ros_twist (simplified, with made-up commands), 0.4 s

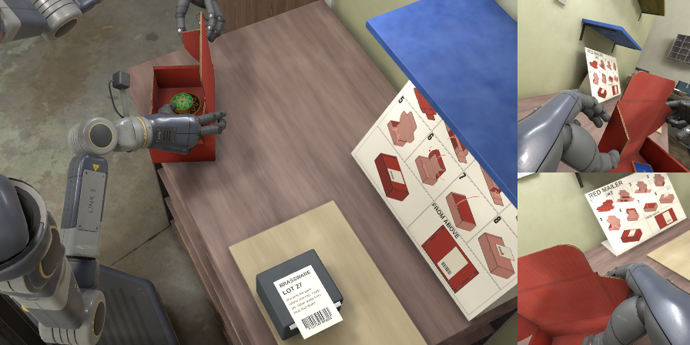R 436 93 905, 55 61 -58, 74 -67 0, 88, tips 15 0 124, 23 103 125, 7 102 126, -10 40 66, -22 39 59. L 526 282 907, -38 -81 -45, -78 54 -31, 43, tips 15 -18 124, 24 -76 125, 6 -75 125, -10 -40 67, -21 -39 59. Base. Camera 210 -648 1878, 24 48 -84, 90 -45 0

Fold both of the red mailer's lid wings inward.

right_twist: {linear: {x: 0.006, y: -0.070, z: -0.003}, angular: {x: 0.01, y: -0.05, z: 0.16}}
right_gripper: {position: 0.075}
right_thumb: {thumb_x: 0.000, thumb_y: 0.021, thumb_z: 0.000}
right_index: {index_x: 0.000, index_y: -0.013, index_z: 0.002}
right_middle: {middle_x: 0.000, middle_y: -0.010, middle_z: 0.000}
right_ring: {ring_x: 0.000, ring_y: 0.000, ring_z: 0.000}
right_little: {little_x: 0.000, little_y: 0.000, little_z: 0.000}
left_twist: {linear: {x: 0.000, y: 0.001, z: -0.001}, angular: {x: 0.00, y: 0.00, z: 0.00}}
left_gripper: {position: 0.042}
left_thumb: {thumb_x: 0.000, thumb_y: -0.002, thumb_z: 0.003}
left_index: {index_x: 0.000, index_y: 0.000, index_z: 0.000}
left_middle: {middle_x: 0.000, middle_y: 0.000, middle_z: 0.000}
left_ring: {ring_x: 0.000, ring_y: 0.000, ring_z: 0.000}
left_little: {little_x: 0.000, little_y: 0.000, little_z: 0.000}
cmd_vel: {linear: {x: 0.000, y: 0.000}, angular: {z: 0.000}}
